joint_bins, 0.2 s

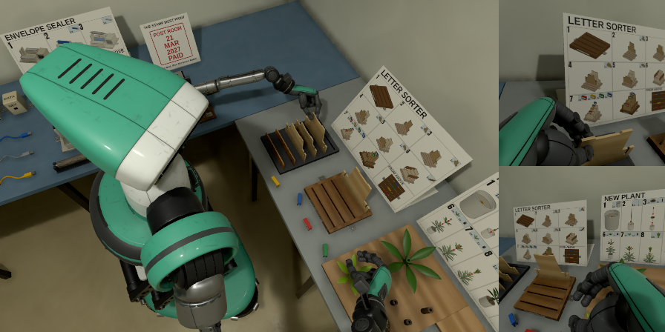R joints -16 46 42 116 94 -74 17, 406 -363 218, 5 71 -70, 100 -7 -1, 19, tips 15 30 124, 23 64 125, 6 64 125, -10 40 66, -21 40 60. L joints 44 38 -34 78 83 -45 15, 630 149 113, -1 -72 -69, -100 7 -6, 2, tips 15 -36 125, 24 -53 126, 6 -53 125, -10 -40 66, -22 -39 59. Torso joints 244. Base. Camera 86 -406 1058, 21 44 -87, 89 -46 -2

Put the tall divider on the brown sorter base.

128 128 128 128 128 128 128 48 128 128 128 128 128 128 128 128 128 128 128 128 128 128 128 128 128 128 128 128 128 128 0 130 115 124 127 133 126 127 133 125 128 128 125 129 128 126 128 128 128 128
